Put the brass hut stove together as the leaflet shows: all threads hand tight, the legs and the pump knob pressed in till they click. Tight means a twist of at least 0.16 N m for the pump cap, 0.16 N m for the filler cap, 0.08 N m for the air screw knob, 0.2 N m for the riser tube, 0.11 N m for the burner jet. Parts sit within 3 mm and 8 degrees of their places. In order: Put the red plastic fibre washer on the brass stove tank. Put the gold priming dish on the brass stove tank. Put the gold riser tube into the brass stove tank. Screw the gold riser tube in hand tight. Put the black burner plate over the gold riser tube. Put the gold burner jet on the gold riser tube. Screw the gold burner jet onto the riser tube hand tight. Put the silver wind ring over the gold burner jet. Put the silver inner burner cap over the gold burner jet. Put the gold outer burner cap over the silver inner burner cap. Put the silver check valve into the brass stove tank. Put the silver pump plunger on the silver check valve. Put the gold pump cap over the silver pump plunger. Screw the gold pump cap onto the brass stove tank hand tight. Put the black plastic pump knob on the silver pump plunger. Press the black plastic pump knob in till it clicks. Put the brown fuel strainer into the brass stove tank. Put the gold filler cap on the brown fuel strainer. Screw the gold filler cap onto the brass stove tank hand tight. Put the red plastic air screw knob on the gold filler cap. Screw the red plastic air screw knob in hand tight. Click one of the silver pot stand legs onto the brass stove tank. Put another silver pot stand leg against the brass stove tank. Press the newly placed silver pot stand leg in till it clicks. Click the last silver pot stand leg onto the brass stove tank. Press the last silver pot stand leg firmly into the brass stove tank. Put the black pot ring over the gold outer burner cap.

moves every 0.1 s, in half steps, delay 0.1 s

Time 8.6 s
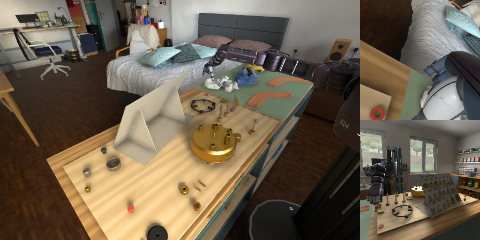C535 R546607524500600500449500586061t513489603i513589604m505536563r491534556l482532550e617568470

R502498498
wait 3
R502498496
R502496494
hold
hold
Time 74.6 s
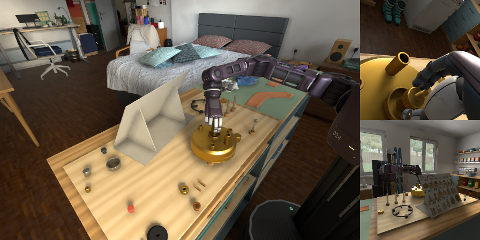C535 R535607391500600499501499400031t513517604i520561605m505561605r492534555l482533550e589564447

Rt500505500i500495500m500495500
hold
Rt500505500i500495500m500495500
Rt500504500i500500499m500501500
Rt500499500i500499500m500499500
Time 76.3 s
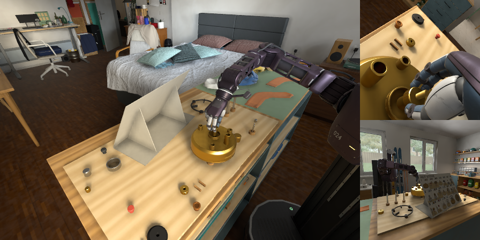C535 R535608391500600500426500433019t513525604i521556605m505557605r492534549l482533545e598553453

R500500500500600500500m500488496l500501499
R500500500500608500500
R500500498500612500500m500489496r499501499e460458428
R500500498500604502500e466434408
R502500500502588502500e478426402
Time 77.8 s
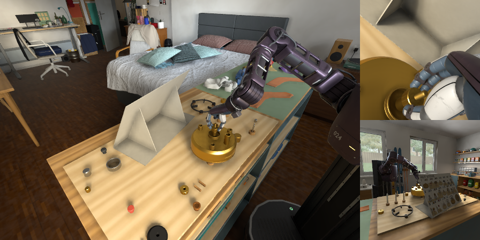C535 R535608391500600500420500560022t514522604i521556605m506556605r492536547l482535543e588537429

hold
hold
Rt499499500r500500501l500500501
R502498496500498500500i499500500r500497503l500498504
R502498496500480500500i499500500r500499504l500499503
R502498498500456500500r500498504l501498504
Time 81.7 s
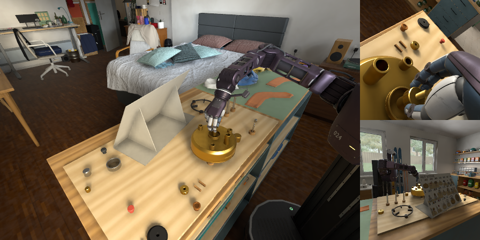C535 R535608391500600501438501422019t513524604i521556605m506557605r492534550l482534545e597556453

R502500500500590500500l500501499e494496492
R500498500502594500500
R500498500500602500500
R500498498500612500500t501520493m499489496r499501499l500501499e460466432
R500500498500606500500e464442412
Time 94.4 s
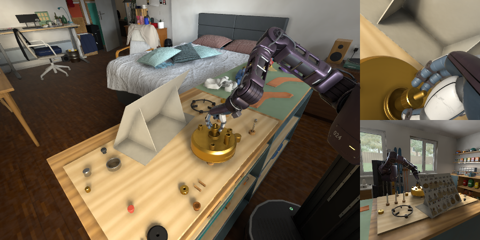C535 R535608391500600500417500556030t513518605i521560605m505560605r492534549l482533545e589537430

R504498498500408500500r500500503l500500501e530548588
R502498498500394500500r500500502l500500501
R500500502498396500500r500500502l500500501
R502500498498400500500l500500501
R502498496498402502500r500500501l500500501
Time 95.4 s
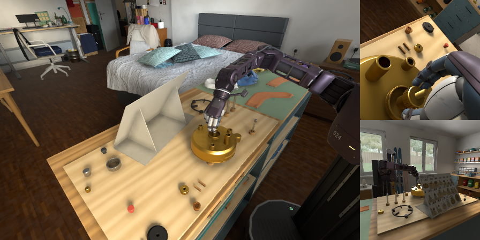C535 R535608391500600501451501413031t513518605i520561605m506561605r492534555l482533549e596558453

R502500496498424500500l500500501
R502500496500458500500
R502498498500486502500
hold
hold
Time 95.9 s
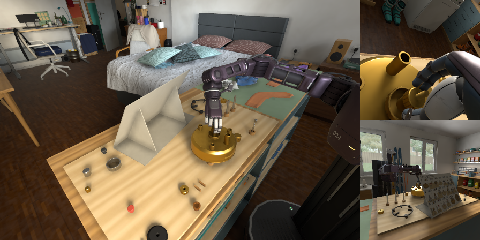C535 R535608391500600499501499400031t513518605i520561605m506561605r492534555l482533550e589565447

Rt500506499i500496500m500496500
hold
Rt500505500i500496500m500496500
Rt500503500i500496500
Rt500499500i500499500m499500500
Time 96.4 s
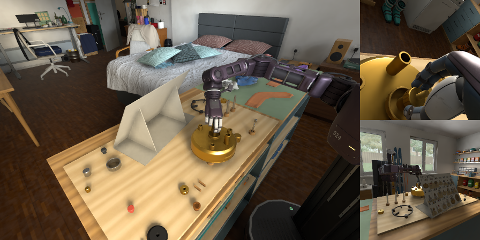C535 R535608391500600499501499400023t513522605i520557605m506558605r492534555l482533550e589565447

Rt501508498i499496499m500496499r500500499l500500499
Rt502516495i499493498m500492497r500500498l500500498
Rt502521493i499490497m500489496r500500497l501500498
R502498498502506500500l501500498
R502498498502528500500t502520493i499489497m499489496r500500498l501500498
R502498498500554500500r500500498l500500498e526482528
R502498498500580500500r500500498l500500498
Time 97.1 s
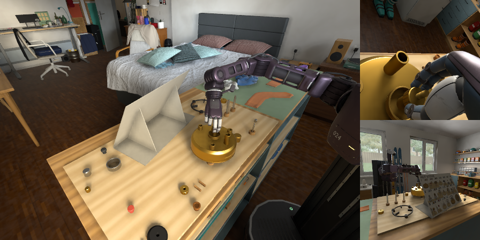C535 R535608391500600500487500401019t513524604i521556605m505557605r492534552l483533547e590564449

R500498498500596500500r500500498l500500498e540444526
R502498498500598500500
R502498498498590500500r500501498l500501498
R502500498498588500500e506466492
R502500500500590500500e490500490
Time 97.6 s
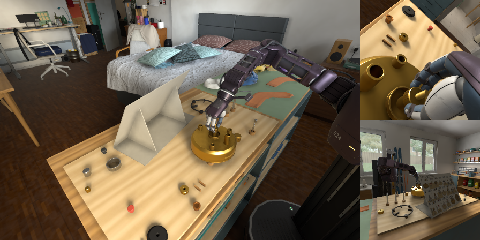C535 R535608391500600500419500442019t513524604i521556605m505557605r492534549l482534544e598551453

R500498500500598500500
R500500500500606500500r499501499l500501499
R500500498500612500500e460460426
R500500498500604500500e466436406
R502500500500586500500e478430404
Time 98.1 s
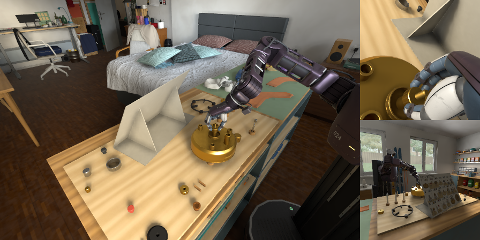C535 R535608390500600499405500531019t514524604i521556605m505556605r491535548l482535543e591547443

R502498500502554500500
Re496480470
R502498502500504500500
hold
Rt500521493i497489497m500491497r500501499
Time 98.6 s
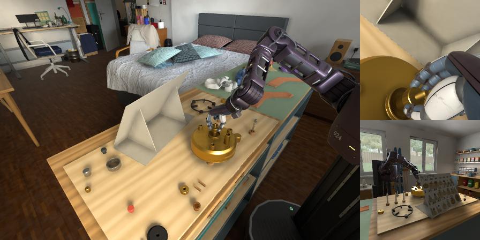C535 R535608390500600500420500560019t514524604i521556605m505556605r491535547l482535543e588537429

Rt500517495i498491498m500493498
Rt500507498i499497499m500497499r500501500
Rt500499500i501501500m500501500r500499501
Rt500498500i501503500m500503500
R502500500t500497500i500505500m500505500
Rm500503500
Ri500502500
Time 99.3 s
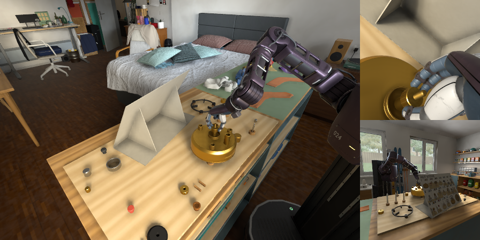C535 R535608391500600500420500560026t514520604i521559605m505559605r491535548l482535543e588537429

hold
R502498496500496500500
R502498498500478500500t500499500r500500501l500500501
R502498498500454500500t499499500i499500500m500501500r500500503l500499501
R502500498500424500500r500499503l500499503e526528572
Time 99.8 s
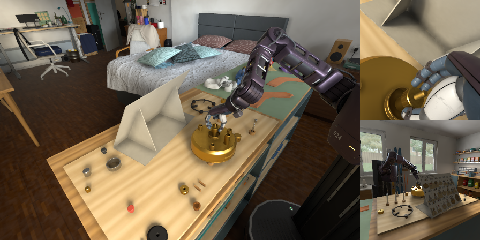C535 R535608391500600500414500550029t514519604i521561605m505560605r491535548l482535543e589537431

R502500498500400500500t499499500r500499506l501498504e532558596
R502498500500392500500l501499505
R502498500500394502500
R502498496498400502500l500500502
R500498496498406500500r500500501l500500501
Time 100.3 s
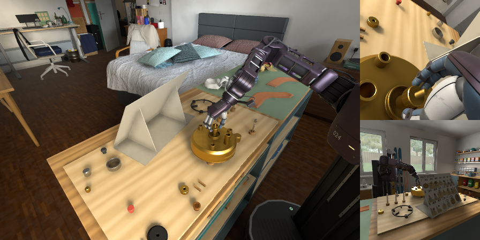C535 R535608391500600501407500464030t513518604i520561605m505561605r492534555l482533549e597548450

R500498498498410500500l500500501
R500500500498408500500
R500500500500406500500
R500500498500408502500
R502498496500412502500
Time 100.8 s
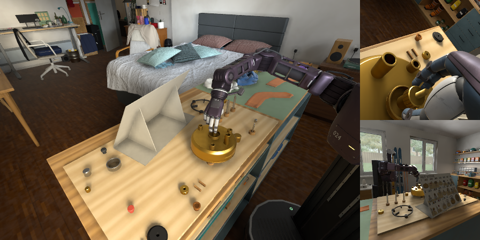C535 R535608391500600500465500406030t513518604i520561605m505561605r492534556l482533550e595560453

R502498496500438500500
R502500496500470500500
R504500498500492500500
hold
Rt500501500i500499500m500499500
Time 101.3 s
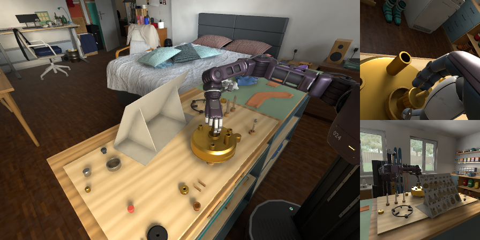C535 R535608391500600499501499400030t513518604i520561605m505561605r492534556l482533550e589565447

Rt500505500i500495500m500496500
hold
Rt500504500i500495500m500496500
Rt500504500i500495500
Rt500505499i499497499m500498499
Rt501513496i499494498m500494498r500500498l500500498
Rt502521492i498490496m500490496
Rr500500497l501500498
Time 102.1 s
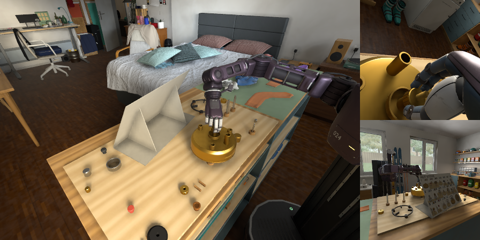C535 R535608391500600500501500400021t513523604i520556605m505557605r492534555l482533549e589565447

R502498498500514500500t502521493i498489497m500489496l501501498
R502498498500534500500t501520493r500500498e518486520
R500498500502560500500t501514496i499492498m500492497r500500498l500500498
R500498500502584500500t501515496r500500498l500500498
R500498500500594502500r500500498e538454526
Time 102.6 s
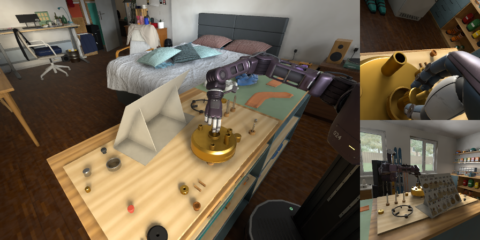C535 R535608391500600500477500403020t513524604i520555605m506557605r492534552l482534546e592562451

R502498500498594502500t501517495i498490498m499490497r500500498l500500498
R502500500498590500500t501520493i498489497m499489496r500501498
R500500500500588500500t501520493i498488496l500501498e502470490
R500500502500588500500r500501499
R500500502500586500500t502520493r500501499
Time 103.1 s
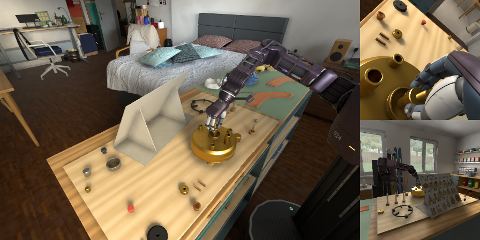C535 R535608390500600500413500451019t513524604i520555606m505557605r492534549l482534544e598551453

R500500502502576500500
R500500502502548502500
hold
Rt505520493i498490497r500501499
hold
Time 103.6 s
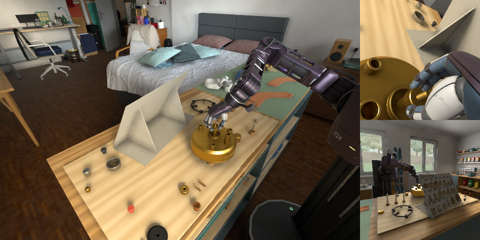C535 R535608390499600499400499501019t510524604i521554605m505557605r492535548l482535543e594548447

R500500502t505517495i498492498m500490497
Rt502506498i499497499m500496499
Rt499499500i500501500m500501500r500499501
Rt499497500i500503500m500503500
Rt499496500i499504500m500505500
R502500500500500498500m500504500
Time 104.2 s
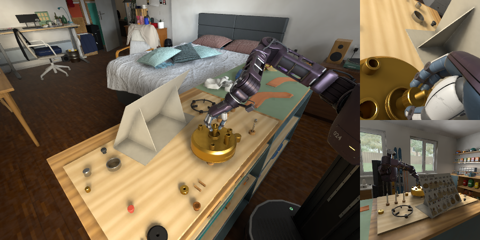C535 R535608390499600500400499501022t511522604i522557605m505558605r492535547l482535543e594548447

Rm500501500
Rt500499500i500501500
R502498496502496500500t501498500r500500502l500499503
R502498496514462502500t502498500i500501500r500499503
R504498494528424506500l500499505
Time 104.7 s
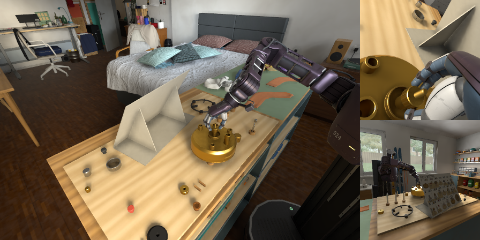C535 R535608391500600500400500500029t510519604i521560605m505561605r492535548l482534543e594548447

R506500494532404512500r500499505e516500518
R506500496530400518500
R508500496528398524500t501500500i499500500l500500501
R508502500524400526500r500500502l500500501
R508502502518404528500
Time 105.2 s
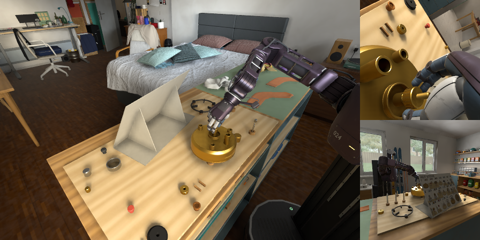C535 R535608391482597518425499433031t512517604i521561605m505561605r492534554l482533548e598550452

R506500502510412530500l501499502
R504500502506434524500e514556530
R502500502504464514500
hold
hold
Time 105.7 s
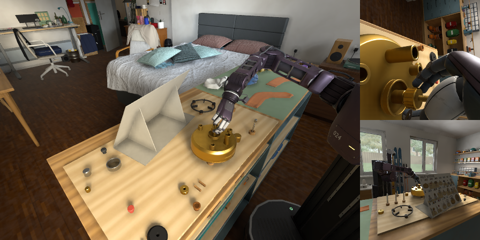C535 R536608391450587504492500400031t513517604i520561605m505561605r492534556l482532550e602559459

hold
hold
Rt500504500i500495500m500495500
Rt500510500
Ri500495500m500495500
Rt500504499i500496499m500497499l500500499
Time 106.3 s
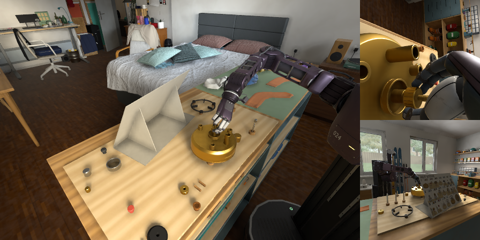C535 R536608391450586504493500400025t513521604i520558606m505559606r492534556l482532550e602559459

Rt502516494i499490497m499491496r500500498l500500498
Rt503529487i498484494m499484492
R502500498500502500500t504531485i498482493m499483492r500500497l501500498
R504500496500518500500t504532484i497480493m500481492l501500498
R504500494500538498500r500500498
R504500492500554498500t505532484r500500498l500500498e490494490
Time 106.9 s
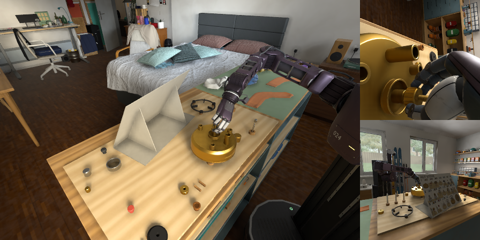C535 R536609391450586506487500401019t512525604i520556605m505557605r492533553l483532548e602559459

R502500494502568500500r500500498l500500498e478510484
R498498494500580500500t509534483i498483494r499500498
R496498496500590502500
R496498496500592502500r500500498l500501498e444482432
R496500496502582500500e450456422
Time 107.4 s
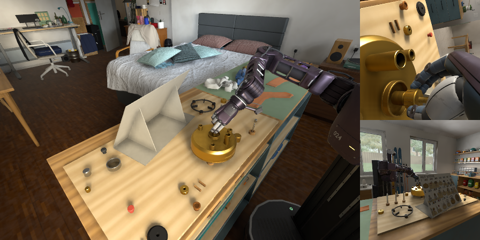C535 R536609390462587530438500422019t509524604i520554605m507557605r492533550l483533545e595558452

R496498500502562500500t511535482r500501498e466448428
R498498504502536502500i497486495l500501499
Rt513534483i497487495
R502498506t514533484i497488496r500501499
Rt514532485i497489496m496482493l500501500
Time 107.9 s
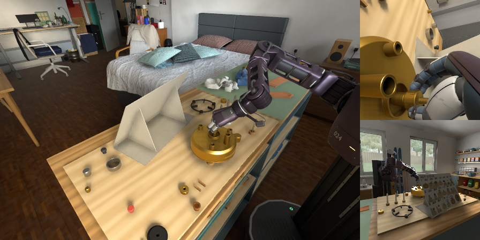C535 R535608389481587546407499464018t507524604i521552604m508557605r492534548l482534543e587550439

Rt516532484i498491497m497485494
Rt518532484
Rt518531485m499485494
Rt513528486
Rt497511495i498495499m498488496
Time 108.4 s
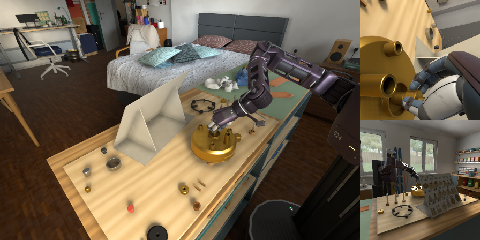C535 R536608389481587546407499464006t525535600i521551604m506556605r492535547l482535543e587550439

Rt497509494i499495499m499490496
Rt495508494i499495498
hold
Rt495507495m500490495
hold
hold
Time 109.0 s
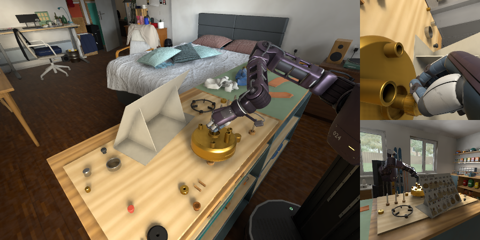C535 R535608390482587547406499465000t526549593i519549603m506552604r492535547l482535543e587550439

R506500500500508498500e498484486
R506500500500516498500e496472472
R506500498500520498500e496466466
R506500500500520498500e496472468
R506500500500514498500
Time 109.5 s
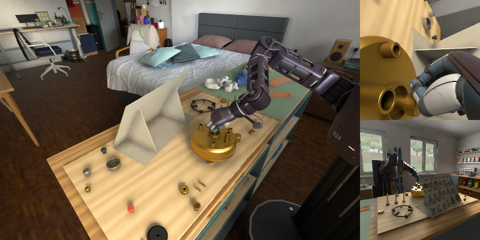C535 R534608390488587548403499476000t526549593i519549603m506552604r492535547l482535543e587545434

hold
hold
Rt493487508i501510502m500507502r500499506l501498505
Rt491468512i501513502m500513502
Ri501512502m499513502l500499504
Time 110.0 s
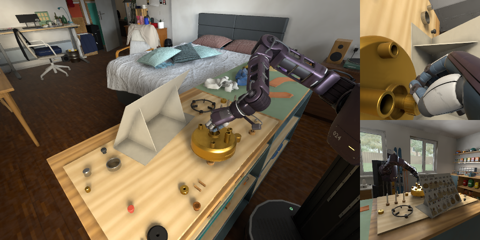C535 R535608390490587549402500481000t525548593i519550603m506553604r492534548l482534544e586543432

Rt489470507m499507500r500499502
Rt489480502m499500500r500500502l500500501
Rt494493500i500501500m500497500l500500501
Rt499501500l500500501
Rt501505500r500500501l500500501
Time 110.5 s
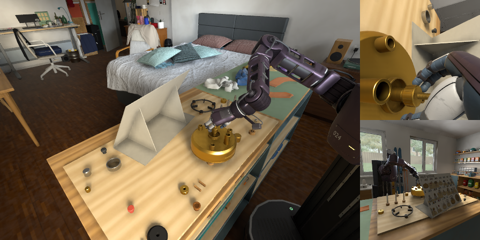C535 R535608390490587549402500481038t511512605i520562605m505563606r492534555l482533549e586544432

hold
hold
Rl500500501
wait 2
R502482498e510478496
R502462498e520454490
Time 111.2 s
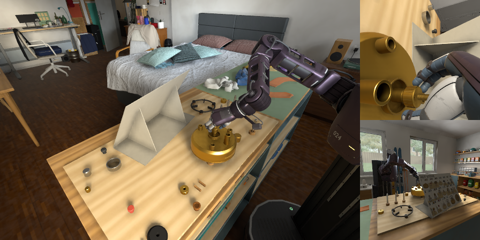C535 R535608390491587549402500480033t512516605i520562605m505562606r492533555l482533550e586544432

R504446498e526442486
R504446498e526450490
R502466498e516474496
hold
hold
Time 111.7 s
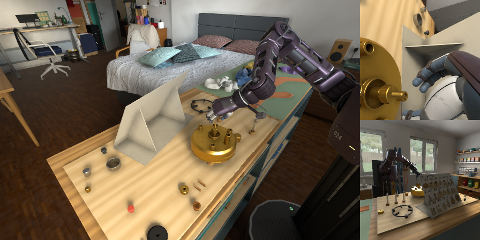C535 R535597390490587549402500480033t512516605i520562605m505562606r492533555l482533550e591532429

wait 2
Rt500497500i499504501m500497498
R502498498t500489501i498513501m499485489
Rt500480500i496521500m499477474
Rt500478499i495521498m500481467
Rt501483498i495514497m501490473
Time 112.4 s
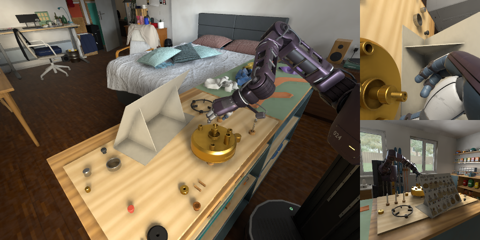C535 R535597390490587549402500480042t512506606i518575607m504547593r492533555l482533550e591532429

hold
Rt500497499m500498494
Rm500500495
Rm500500496
B501501500
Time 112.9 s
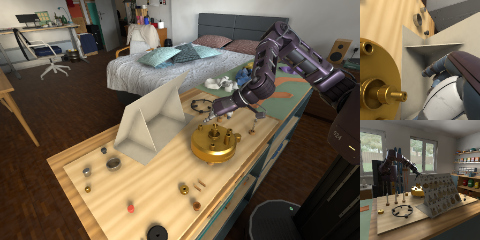C535 R535597390490587549402500480059t513490603i513587604m505536565r492533555l482533550e591532429

B505505500
B511511500
B519519501
B526526501
B532532501
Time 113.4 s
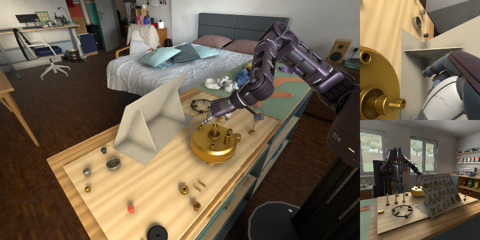C535 R532597386490587548402500480059t513490603i513587604m505537562r492533555l482533550e587532425

B537537500
B541542500
B545546501
B548549501
B549549501
